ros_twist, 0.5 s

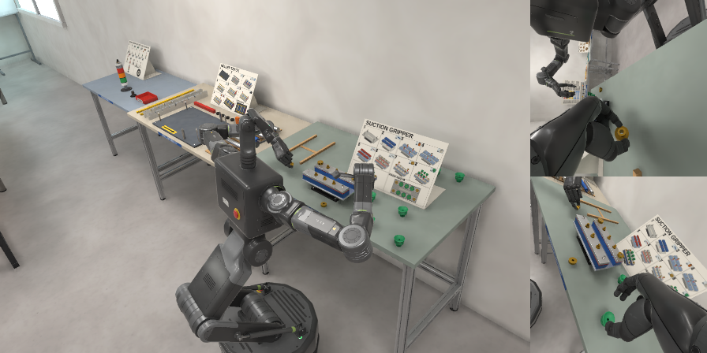R 378 -260 1003, 0 0 -100, 70 71 0, 47, tips 15 16 125, 24 77 126, 6 77 126, -10 40 66, -21 39 59. L 402 286 892, 50 -32 -80, 54 84 0, 12, tips 16 -26 125, 15 -64 126, 6 -44 65, -10 -42 59, -21 -40 53. Base. Camera -577 -1288 2066, 39 74 -55, 85 -52 -11

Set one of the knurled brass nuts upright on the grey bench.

right_twist: {linear: {x: 0.000, y: 0.000, z: 0.000}, angular: {x: 0.00, y: 0.00, z: 0.00}}
right_gripper: {position: 0.047}
right_thumb: {thumb_x: 0.000, thumb_y: 0.000, thumb_z: 0.000}
right_index: {index_x: 0.000, index_y: 0.000, index_z: 0.000}
right_middle: {middle_x: 0.000, middle_y: 0.000, middle_z: 0.000}
right_ring: {ring_x: 0.000, ring_y: 0.000, ring_z: 0.000}
right_little: {little_x: 0.000, little_y: 0.000, little_z: 0.000}
left_twist: {linear: {x: -0.014, y: 0.005, z: -0.010}, angular: {x: -0.32, y: -0.42, z: -0.27}}
left_gripper: {position: 0.000}
left_thumb: {thumb_x: 0.000, thumb_y: 0.000, thumb_z: 0.000}
left_index: {index_x: 0.000, index_y: 0.000, index_z: 0.000}
left_middle: {middle_x: 0.000, middle_y: 0.000, middle_z: 0.000}
left_ring: {ring_x: 0.000, ring_y: 0.000, ring_z: 0.000}
left_little: {little_x: 0.000, little_y: 0.000, little_z: 0.000}
cmd_vel: {linear: {x: 0.000, y: 0.000}, angular: {z: 0.000}}
